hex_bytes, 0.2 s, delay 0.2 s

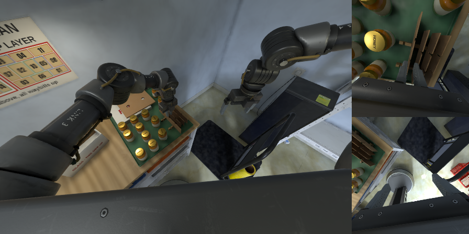R 278 437 342, 0 100 0, 100 0 8, 110. L -46 624 464, 0 100 0, 77 0 64, 16. Base. Head -5 55. Camera 728, 0 82 57, 100 0 0

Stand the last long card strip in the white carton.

8008008008008008000007F77FC8CC800800800DA5800800800800800
